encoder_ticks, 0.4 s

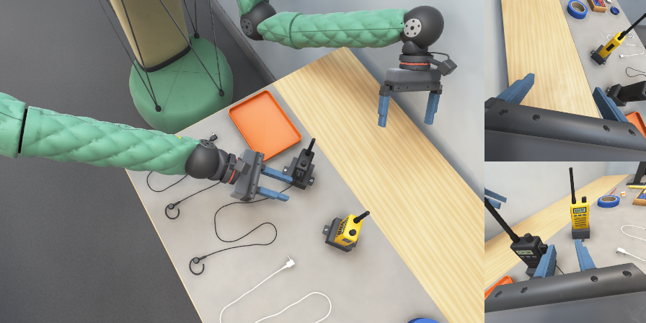R joints 92 42 -124 99 -42 -21 -48, 904 -116 116, 72 62 -32, 67 -75 5, 36. L joints 34 -8 15 95 18 -92 147, 944 216 154, 61 -41 -68, -48 -87 10, 110. Torso joints 681. Camera 1044 -326 901, -30 20 -93, 58 82 -1
3096,2524,635,3179,1576,1807,1499,36,2434,1955,2218,3130,2252,1006,3719,110,681

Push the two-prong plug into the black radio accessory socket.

3261,2521,505,3193,1661,1997,1500,89,2434,1955,2219,3129,2253,1007,3718,110,681
